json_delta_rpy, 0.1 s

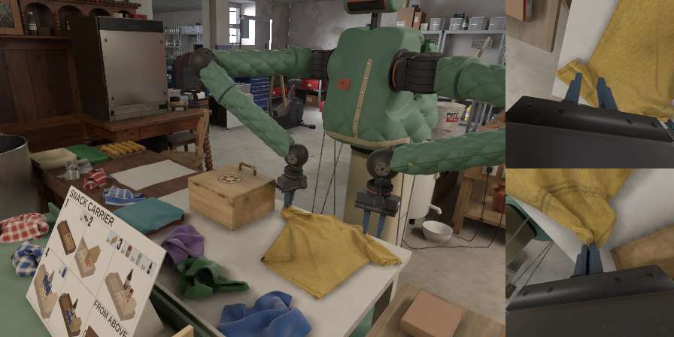R 459 -21 37, -2 -14 -99, 99 -12 0, 3. L 497 360 108, 0 0 -100, 30 -95 0, 28. Camera 1326 797 616, -60 -72 -35, -77 64 2

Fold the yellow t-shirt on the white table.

{"right": {"position": {"x": 0.0, "y": -0.1, "z": 0.0}, "grip": 0.02}, "left": {"position": {"x": 14.4, "y": -12.9, "z": 0.6}, "rotation": {"roll": 0.1, "pitch": 0.1, "yaw": 2.6}}}
